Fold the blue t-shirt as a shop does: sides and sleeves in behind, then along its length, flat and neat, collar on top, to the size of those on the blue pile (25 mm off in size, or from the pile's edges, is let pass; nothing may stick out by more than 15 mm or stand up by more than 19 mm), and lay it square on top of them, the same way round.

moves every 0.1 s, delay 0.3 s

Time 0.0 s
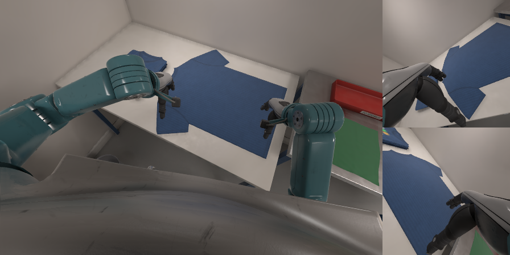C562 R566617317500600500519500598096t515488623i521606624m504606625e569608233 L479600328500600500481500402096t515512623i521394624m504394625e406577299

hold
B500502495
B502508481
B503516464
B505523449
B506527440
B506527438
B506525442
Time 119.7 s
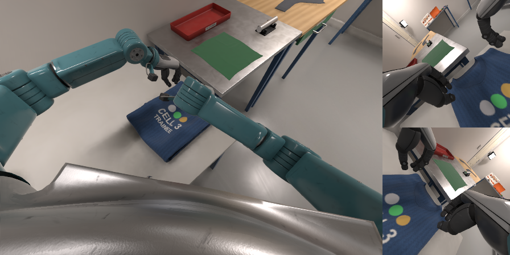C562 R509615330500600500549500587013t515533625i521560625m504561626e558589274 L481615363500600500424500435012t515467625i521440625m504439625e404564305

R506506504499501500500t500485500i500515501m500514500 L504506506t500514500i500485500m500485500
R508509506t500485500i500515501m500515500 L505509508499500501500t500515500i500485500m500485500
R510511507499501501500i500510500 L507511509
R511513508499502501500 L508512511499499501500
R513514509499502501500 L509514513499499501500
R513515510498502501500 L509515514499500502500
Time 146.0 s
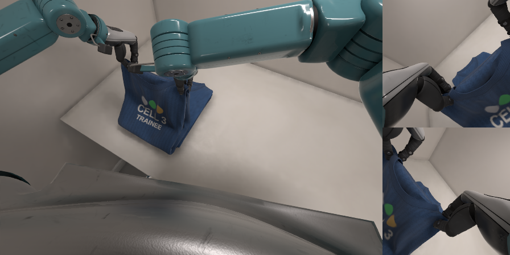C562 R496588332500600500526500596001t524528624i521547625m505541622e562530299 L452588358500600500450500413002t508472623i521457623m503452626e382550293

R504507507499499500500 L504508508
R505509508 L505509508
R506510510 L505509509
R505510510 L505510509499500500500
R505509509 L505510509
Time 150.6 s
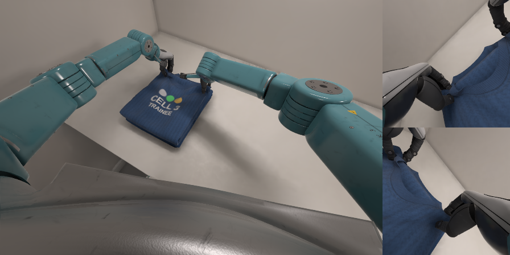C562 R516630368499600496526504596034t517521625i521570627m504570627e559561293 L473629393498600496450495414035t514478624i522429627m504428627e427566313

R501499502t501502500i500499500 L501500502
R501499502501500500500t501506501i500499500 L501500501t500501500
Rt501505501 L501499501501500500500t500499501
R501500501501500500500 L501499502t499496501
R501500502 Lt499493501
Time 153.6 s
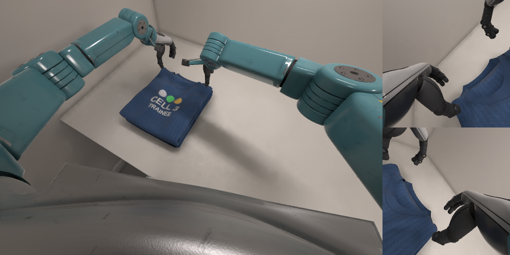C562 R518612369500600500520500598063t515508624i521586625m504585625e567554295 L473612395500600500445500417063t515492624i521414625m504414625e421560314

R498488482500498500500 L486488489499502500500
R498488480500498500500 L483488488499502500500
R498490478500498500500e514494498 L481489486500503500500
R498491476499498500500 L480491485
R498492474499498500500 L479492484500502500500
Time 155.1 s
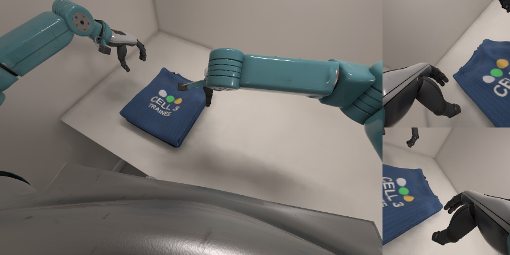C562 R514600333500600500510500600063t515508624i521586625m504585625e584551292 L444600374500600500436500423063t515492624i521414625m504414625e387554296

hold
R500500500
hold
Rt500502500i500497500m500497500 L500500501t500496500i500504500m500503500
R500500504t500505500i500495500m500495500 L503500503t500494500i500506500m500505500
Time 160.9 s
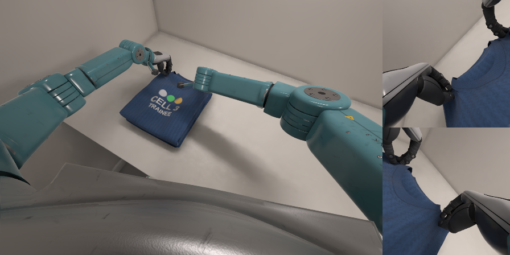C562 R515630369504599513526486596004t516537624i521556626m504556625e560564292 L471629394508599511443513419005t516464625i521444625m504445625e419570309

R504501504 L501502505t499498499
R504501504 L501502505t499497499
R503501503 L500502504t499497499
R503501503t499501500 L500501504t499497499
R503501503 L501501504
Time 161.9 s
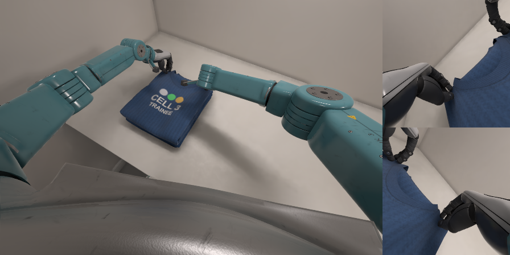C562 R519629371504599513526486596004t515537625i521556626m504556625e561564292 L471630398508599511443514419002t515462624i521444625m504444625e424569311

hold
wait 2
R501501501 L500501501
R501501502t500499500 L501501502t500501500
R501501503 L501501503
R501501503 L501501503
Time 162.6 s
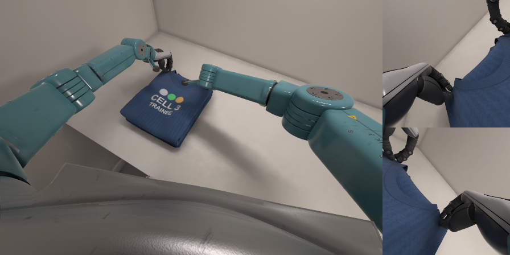C562 R519630372504599513526486596002t514539625i521556626m504556625e561564292 L472630399508599512443514419002t514461624i521444625m504444625e425569311

R501501503 L501501503t501500500
R502501503 L502501503
R502501503t501500499 L502500503
R502501503 L502500504
R501501504 L502500504
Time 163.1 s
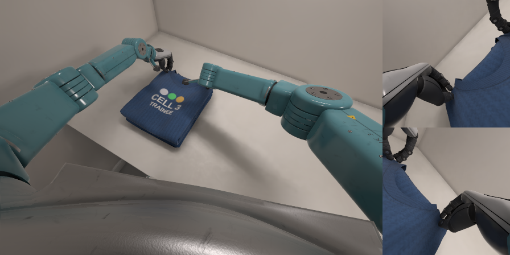C562 R520630373504599513526486596003t514538625i521556625m504556625e561564292 L472630400508599511443514419003t515463624i521444625m504444625e427568312

R502500504 L502501504t500499500
R502500503 L502501503
R502500503t500501500i500498500m500499500 L501500503
R502500503t500505498i500495498m500498499 L501500503
R502500503t501509497i499493497m500497498 L502501503t500499500
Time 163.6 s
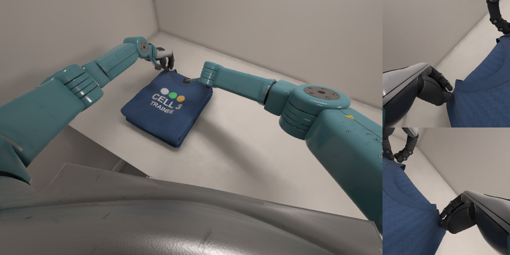C562 R521630375504599513526486596004t515537624i521556625m504556625e560564292 L473630402508599511443514419003t515463624i521444625m504444625e431568313

R501500503t500499501i500502500m500501500
R501500502 L501500502
hold
R501500501 L501500501
L500500501t500501500
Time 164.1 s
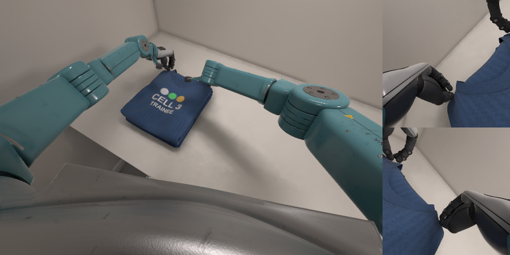C562 R522630376504599513526486596000t515541623i521553624m504554624e559564292 L474630403508599511443514419002t515462624i521444625m504444625e434567314

hold
hold
R500499500 L500499500
R500497500 L500497500
R500495501 L500495500
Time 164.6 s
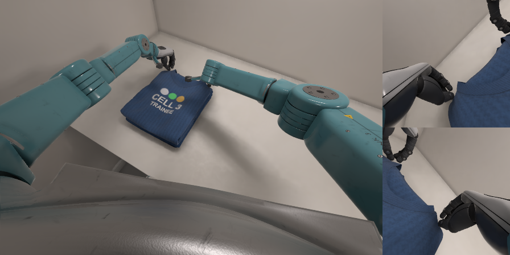C562 R522630376504599513526486596003t515538624i521556625m504556625e559564292 L474630404508599512443514419003t515462624i521444625m504444625e435566314

R500494501 L500495500
R500494500 L500495500
R500495500 L501495500
R499495500 L501495500
R497495499 L500495499
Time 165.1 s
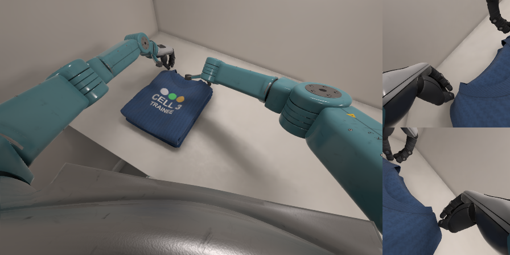C562 R522627377504599514526486596003t515538624i521556625m504556625e560562293 L474628404508599512443514419003t515463624i521444625m504444625e433566314

R495495499 L501494496
R492495499 L502495494
R491496499 L502496493
R491497498 L503497492
R490499498 L503499491
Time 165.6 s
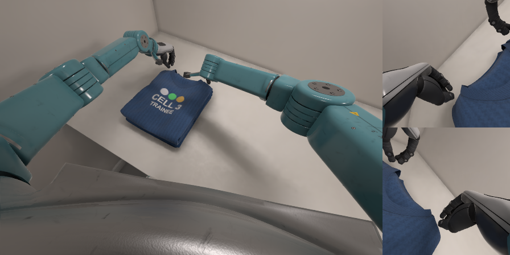C562 R520625376504599514526486596003t515538624i521556625m504556625e559561293 L475625402508599512443514419003t515463624i521444625m504444625e429566314

R489500499 L504501491e490500497
R490502499 L503502491
R490503499 L504501492
R492503499 L503503493
R494503500 L503503495
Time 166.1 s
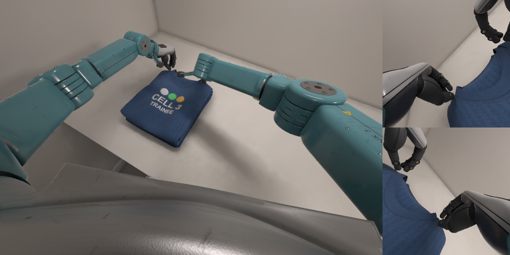C562 R515624376504599513526486596003t515538624i521556625m504556625e555561293 L476625398508599512443514419003t515463624i521444625m504444625e424567312

R496503500 L502504497
R499504500 L501504499
R500505500 L500505500
R500506500 L500506500
R500507500 L500506500
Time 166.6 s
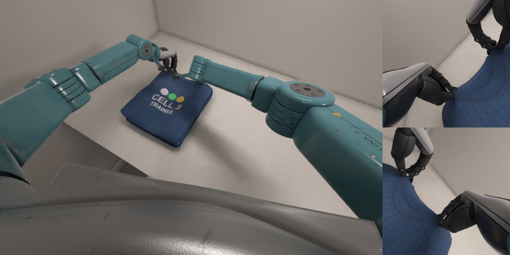C562 R512626376504599513526486596003t515538624i521556625m504556625e551562293 L477627396508599512443514419003t515463624i521444625m504444625e422568311

R500507500 L500506500
R500506500 L500505500
R500505500 L500505500
hold
hold
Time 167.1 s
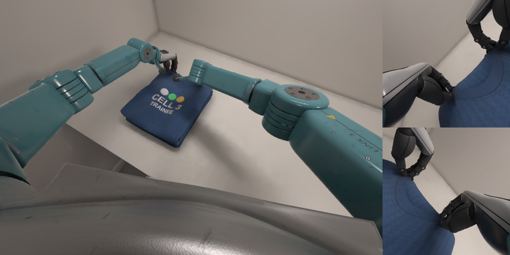C562 R512629376504599513526486596003t515538624i521556625m504556625e550564292 L477629396508599512443514419003t515462624i521444625m504444625e424569311

hold
R500501500 L500501501
R500502501
R501502501 L500501501
R501502501t499499500 L501502501
R501503501 L501502502
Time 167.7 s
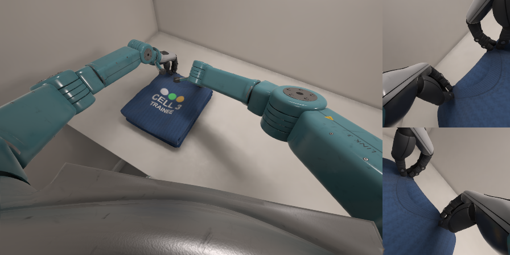C562 R512630376504599514526486596003t515538624i521556625m504556625e549564292 L477630396508599511443514419003t515462624i521444625m504444625e424570311

R501503502i500500501 L501502502
R501503502 L500503502
Lt499500500
hold
R502503501
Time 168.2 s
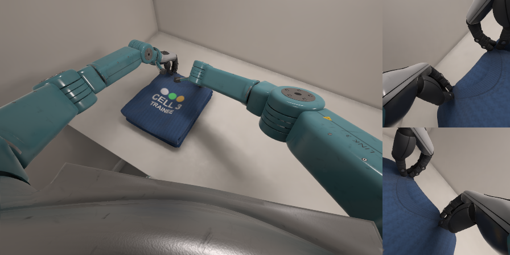C562 R512630376504599514526486596003t515538624i521556626m504556625e548564292 L478631396508599511443514419003t515462624i521444625m504444625e426570311

Ri500500499
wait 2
L500502501
R502503501t500500501 L501502502
R502503502 L501502503
R503503503 L501502503
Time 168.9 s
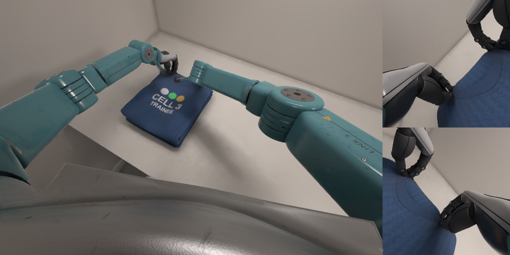C562 R512631377503599513526486596003t515538624i521556625m504556625e548564292 L478631397508599511443514419003t515462624i521444625m504444625e426570311

R503503504t500499500 L501502503
R503503504 L502502503
R503502503 L501501504
R503502503 L501501504
R504502504 L502501504
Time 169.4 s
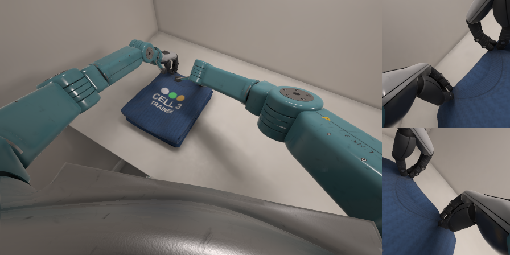C562 R513631378503599513526486596003t515537625i521556625m504556625e547564292 L478631398508599511443514419003t515462624i521444625m504444625e428569312

R503502504 L502501503t500500501
R502501503t500501499 L502501503
R502501502 Lt501499500
R502501503 L501501502
Rt500501500 L501501502
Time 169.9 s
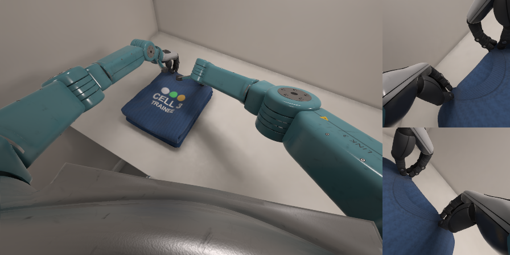C562 R514631379504599513526486596004t515537625i521556625m504556625e546564292 L479631399508599511443514419004t514463625i521444625m504444625e431568313

hold
hold
Rt500502500
hold
R501500501t499502500 L500500500
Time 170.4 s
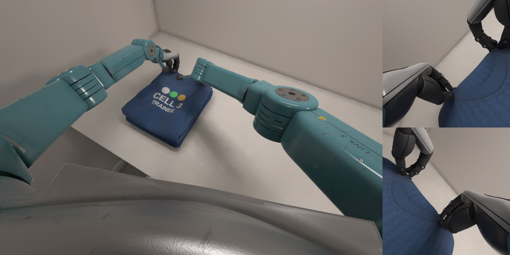C562 R514631380504599513526486596003t515537624i521556625m504556625e545564291 L480631400508599512443514419003t515462625i521444625m504444625e432568313

R501498501 L500498501
R501495501 L500496501t501499499
R500493501 L501493501
R500491500t500500499 L500491500t500500499
R500489499t501499500 L499489500t499501500
R500489499 L499488500
R500488498e511492504 L498488499
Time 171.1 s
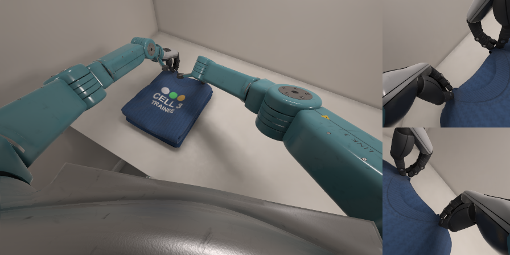C562 R515629380504599514526486596002t515539624i521556625m504556625e546563292 L480629400508599512443514419002t516461624i521444625m504444625e432568313

R500488496 L497488498
R501489495 L495488498
R501489494 L495489498
R501490493 L493490497
R501491491 L493490496
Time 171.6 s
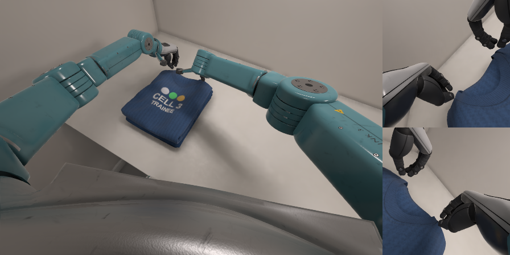C562 R515622378504599514526486596003t515538624i521556625m504556625e553559294 L479623399508599512443514419003t515462624i521444625m504444625e426566313

R502492491 L492491495
R502492491 L493492495
R502493491 L492494495
R502494491 L492495496
R501496492 L493496496
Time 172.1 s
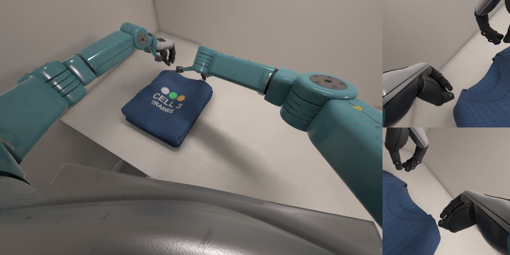C562 R515618375504599514526486596003t515538624i521556625m504556625e559558294 L475618398508599512443514419003t515462624i521444625m504444625e420565312

R501497493 L495497497
L497498498
hold
hold
hold
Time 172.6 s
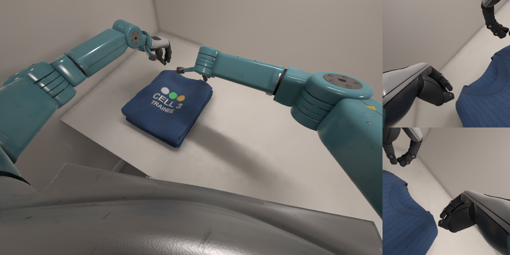C562 R516615370504599514526486596003t515538624i521556625m504556625e565558294 L472615396508599512443514419003t515462624i521444625m504444625e415564311

R500498495t500494500i500506500m500506500 L497498498t500506500i500494500m500493500
R500495491500499500500t500488500i500512500m500511500 L494495495t500512500i500488500m500488500
R500492488500498500500t500484500i500516500m500515500 L490492493t500516500i500484500m501485500
R500491486t500482500i500518500m500516500e512494500 L489491491500501500500t500518500i500482500m501484500e483494495
R500490484500498500500t500481500i500518500m500518500 L487490490t500518500i500482500m500482500
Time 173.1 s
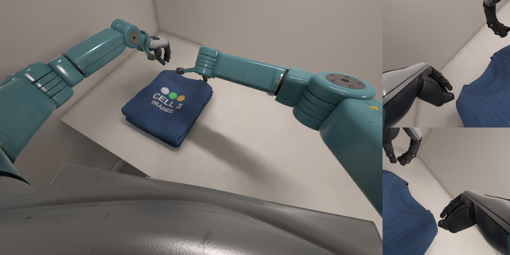C562 R516614369504599513526486596008t515535624i521558625m504559625e565558294 L470614395508599511443514419009t515465624i521441625m504441625e414564310

R499489482t500485500i500514500m500514500 L485489489500501500500t500514500i500487500m500486500
R499489480499498500500m500509500 L484489488499502499500
R499490478499497500500i500503500 L483489487
R499491477500497500500 L482490486500501500500
R499491476500498500500 L481491486500501500500
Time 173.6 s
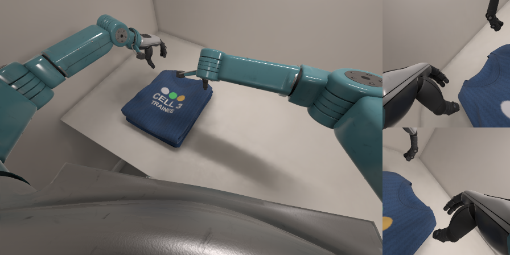C562 R515609360503599514522486596058t515510625i521584625m504583625e572556294 L464609390508599512442514420058t515490624i521416625m504417625e405562307

R498492475499498500500e509496499 L481492485500502500500
R497493475499497500500e508495499 L480493484
R497493475500497500500 L480493484499501500500
R497494475500497500500 L480494485499501500500
R497495475 L481495485500502500500
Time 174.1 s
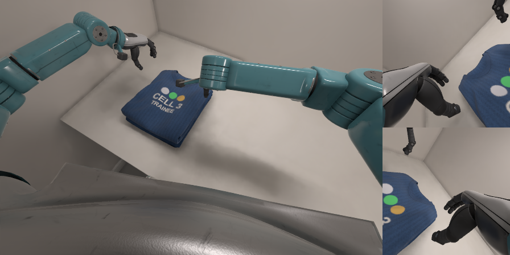C562 R514604348502599514517486597063t515508625i521585625m504585625e578555292 L454604382509599512439514422062t515492624i521415625m504415625e394559301

R497496476499498499500 L481495485
R497496477499497499500 L482496485499501500500
R497497478 L483497487499501500500
R497498481500498500500e501499500 L485498488500501500500
R497499483500498500500e500498501 L486499489500501500500
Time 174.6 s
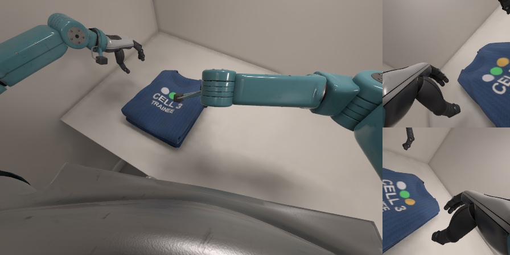C562 R513601334502599514513486598063t515508625i521585625m504585625e581555291 L443601374509599511438514423062t515492624i521415625m504415625e384555293

R498498485 L488499490
R498499488499499500500 L491499492500501500500
R498500493 L495499496
L498500499
R500500500
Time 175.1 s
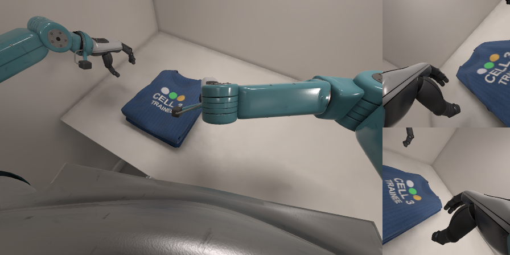C562 R511600324501599514509486599063t515508625i521585625m504585625e582555291 L436600368509599511436514424062t515492624i521415625m504415625e376551285

hold
R499500500
R496501499500499500500 L501501497500501500500
R492502499500498500500 L503502493499502500500
R488503499500498500500 L504504491499502501500
R486503499499497500500 L504505490500502501500
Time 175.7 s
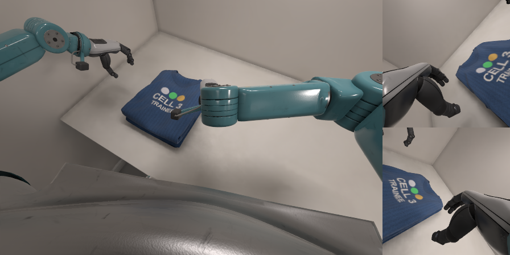C562 R510600324501599514509486599063t515508625i521585625m504585625e581555291 L435600367509599511436514425062t515492624i521415625m504415625e376550284

R485504499499497500500 L504506488500503500500
R485505499499497500500 L505506487499504500500
R484507498499496500500 L506507487499504501500
R483508498499496500500 L506509487499504501500
R483509498499496500500e487501502 L506510487499504501500
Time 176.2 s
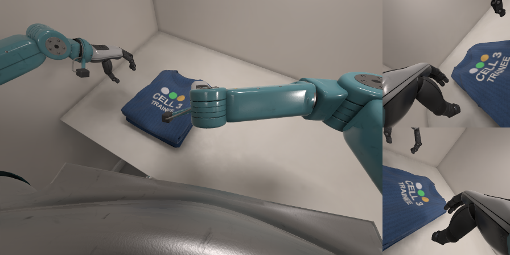C562 R503602323501599512504488599063t515508625i521585625m504585625e575557292 L437603361509599510432513428062t515492624i521415625m504415625e375550282

R483510498499495500500 L506510487499504501500
R484510499499495500500 L506511488499504501500
R484512499499496500500 L506513488499505501500
R485513499499496500500 L505513489499505500500
R486513498499495500500 L504513490499505500500
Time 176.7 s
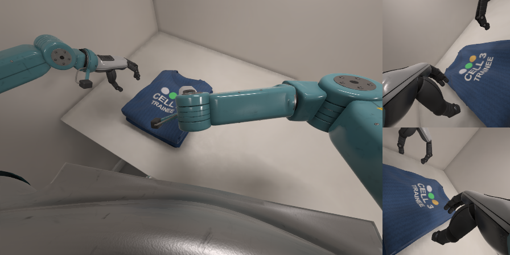C562 R494607322500599510495490599063t515508625i521585625m504585625e569559293 L440608354507599507427510433062t515492624i521415625m504415625e374550281

R488513499499495500500 L504514491499505501500
R490514499499495501500 L505514492500504501500
R491515500499495501500 L505515493500504501500
R491516500499496500500 L505516493499505501500
R492517500499496500500e494504499 L503516495499504501500
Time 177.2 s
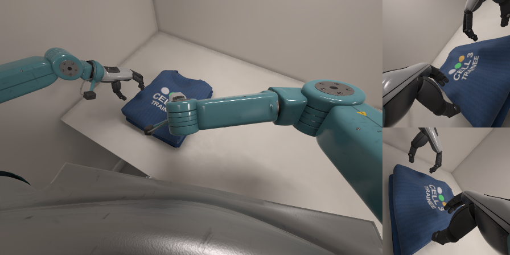C562 R487613322500600508488492599063t515508625i521585625m504585625e564561293 L443615349507600505421509439062t515492624i521415625m504415625e374552280

R494517500499496500500 L502516496499504501500
R496515500499496500500 L501515496499504500500
R497515498499496500500 L500514497499503500500
R498514498500497500500 L499512498500503501500
R499513498500497500500 L499511499500503501500e502501503
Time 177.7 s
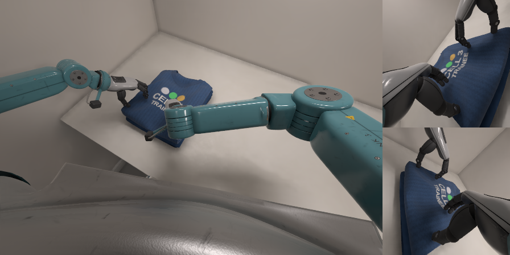C562 R483622322499600506480494598063t515508625i521585625m504585625e562564292 L444623346505600504416507445062t515492624i521415625m504415625e376555281

R500510498 L500510498
R500508499499498500500 L500508499500502500500
R500505499
hold
R500502500 Lm500499500
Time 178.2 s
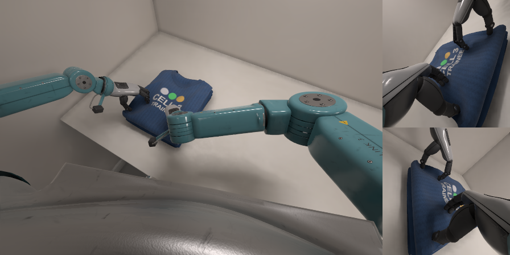C562 R482629321499600505475494597063t515508625i521585625m504585625e562567290 L444629345505600503414506450062t515492624i521415625m504415625e377558282

Lt501500500
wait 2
Lt501501501i500499500
R500500500 L500500500
R500497500 L500497500
R500494500500501500500 L500494500500499500500
R500491500 L500491500t500502500
R500489500500502500500t500500499 L500489500500499500500t500497500i500504500m500502500
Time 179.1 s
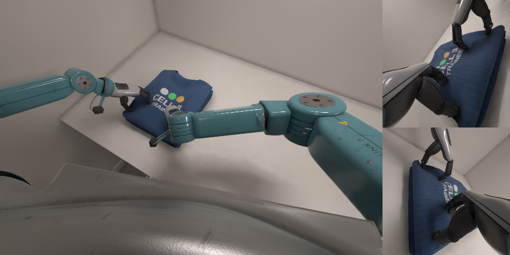C562 R482629321499600505474495596062t515508625i521585625m504586625e562567290 L444629345505600503413506450062t515492625i521414625m504414625e377557282

R500487500e500492504 L499487500500499500500t500490499i500507500m500504499
R500486500500501500500t500501500e500491504 L499486500500498500500t500484498i500511499m500506499
R500486499500501500500t500500501e501492503 L499486500t500503499i500497500m500498500
R501486498500502500500 L499486500500498500500
R501485497500502500500 L497486499
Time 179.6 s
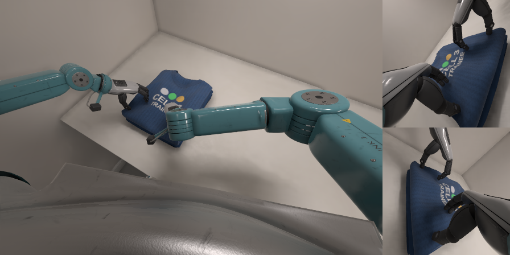C562 R482623321499600505476495597062t515508624i521585625m504586625e562564292 L444624345505600503414505448053t516487625i521419625m504417625e375554281

R502485496500502500500 L496485498500499500500
R503486495500502500500 L495485498500498500500
R503486494 L495486498
R502487493500501500500 L494487498499499500500
R502488494500502500500 L494488497499499500500
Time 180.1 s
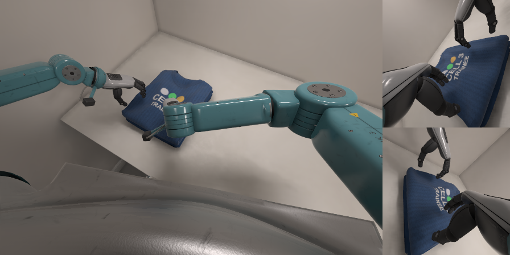C562 R483617319499600505479495598062t515508625i521585625m504586625e562562293 L443617345504600503416505446062t515492624i521415625m504414625e374551280

R502489494 L494489497500498500500
R503491494500501500500 L494490498
R503493494e500494502 L495492498
R501494496500501500500 L496495499
R500497498
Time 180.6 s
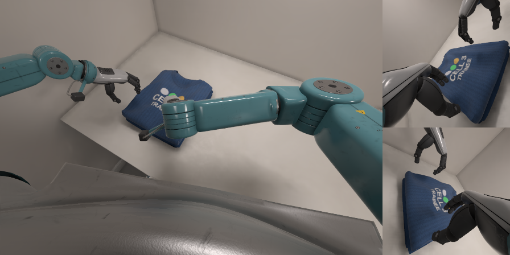C562 R484609316499600505482495598062t515508625i521585625m504586625e564560293 L439609343504600503418505443062t515492624i521415625m504414625e371546277

hold
L500500500
hold
R502499500t500495499i500505500m500505500 L499499499500499500500t500504500i500496500m500497500
R508498500t500489499i500511500m500511500 L498496498t500509500i500491500m500491500
R514497501501500500500t500484499i500515500m500516500 L497494497500498500500t500514500i500486500m500486500
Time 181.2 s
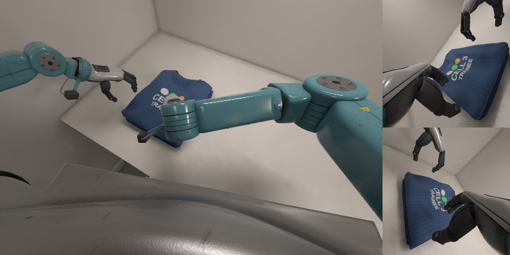C562 R485607314499600505483495598062t515508625i521585625m504586625e563559294 L438608343504600503418505443062t515492624i521415625m504414625e370545276

R519496501502500500500t500484499i500515499m500516500 L496492496500498499500t500516499i500485499m500483500
R522495501502500500500 L495491495501498499500t500512499i500489499
R524495501502500500500i500504499 L493490493501498499500i500494499
R526495501502500500500 L493489492501497500500
R529495501502500501500e530493494 L492489492501497500500
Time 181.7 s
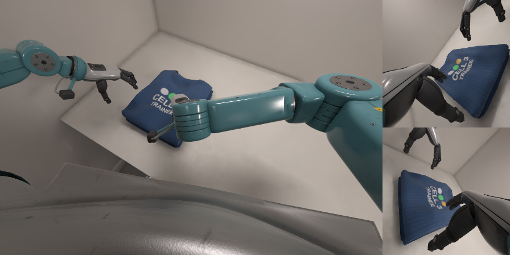C562 R493606315499600508483492598096t515489623i521605624m504605625e571558293 L436604341505600504420506441096t515510623i521396625m504396625e369542273

R531495500503500501500e533492492 L492489491500497499500
R533496500503500500500e533493489 L492489490500496499500
R534497499502500500500e534494486 L492489489501496499500
R535498498502500500500e535495483 L492490488501496499500
R535499498503500500500e535494481 L493490488500496499500
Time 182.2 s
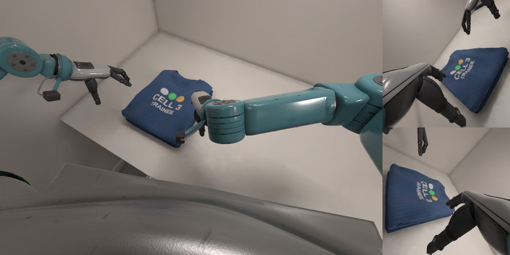C562 R508603315498599513483487598096t515488623i521604625m504606625e587555289 L432598337506600506424508436096t515512623i521394624m504394625e366534266

R535500498503500500500 L493490487500497499500
R535500497503500501500 L492491486501497499500
R534500497503500501500 L492492486501496499500
R533500497 L492493486500496499500
R532501496502500500500e528492470 L492493487500497499500
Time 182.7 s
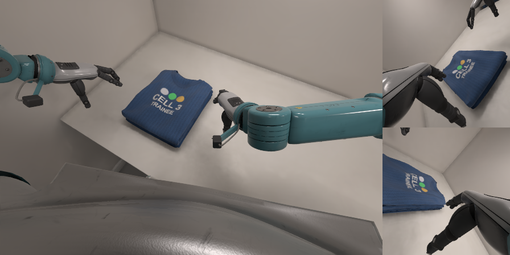C562 R525602314497599517483483597096t515488623i521604625m504606625e603552280 L428593331507599507428510432096t515512623i521394624m504394625e365527259

R531501496503500500500e526491469 L493494487501497499500
R529500496503500500500e523492469 L494494487501497499500
R527500496502500500500e520493470 L493495488500497500500
R524500497502501501500 L493496490500497500500
R522501498 L495497490500498499500
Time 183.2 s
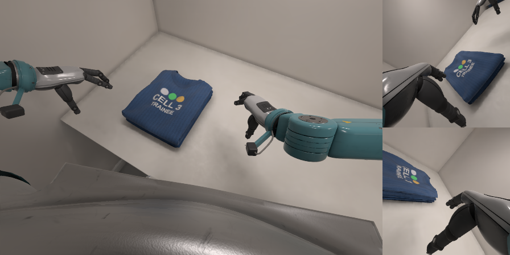C562 R544602312496597523483477596096t515488623i521604625m504606625e621549261 L424589323509599510433513427096t515512623i521394624m504394625e365516248

R519501498501500500500 L496498491501499499500
R514501498 L496498494501499500500
L498499497500499500500
R502500500
hold
